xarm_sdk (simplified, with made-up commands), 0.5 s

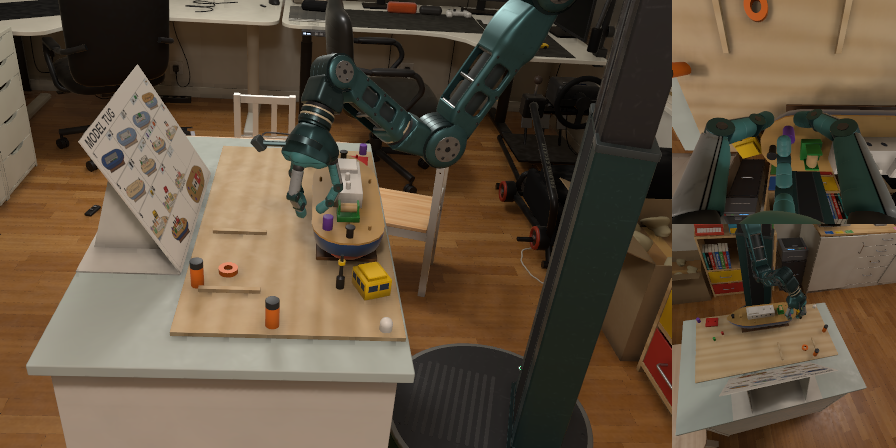R 418 285 134, 0 1 -100, -20 -98 0, 28, tips 0 -22 152, 19 11 152, -19 11 152. Base. Camera 105 1292 716, 21 -84 -51, -96 -28 6
arm.set_servo_cartesian([418.2, 285.4, 133.6, -179.7, 0.1, -11.7])
arm.set_gripper_position(160)
arm.move_thumb(0.0, -22.4, 152.0)
arm.move_index(19.1, 11.0, 152.0)
arm.move_middle(-19.2, 11.1, 152.2)
base.move(0.0, 0.0, 0.0)

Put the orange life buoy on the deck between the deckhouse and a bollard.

arm.set_servo_cartesian([515.2, 339.0, 94.1, -179.8, -0.1, -7.2])
arm.set_gripper_position(159)
arm.move_thumb(0.0, -22.5, 152.0)
arm.move_index(18.3, 10.9, 152.1)
arm.move_middle(-19.3, 10.4, 152.0)
